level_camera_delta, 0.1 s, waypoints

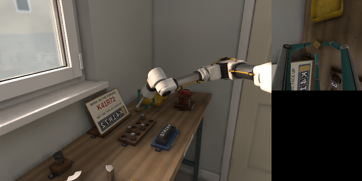R 7 454 1033, -31 77 56, 37 64 -67, 46, tips 0 -29 199, 25 15 199, -25 15 199. Base. Camera 499, -1 32 95, 100 4 0

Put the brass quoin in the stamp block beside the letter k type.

R490520514500500500501t500500500i499499500m500500500 B500499500
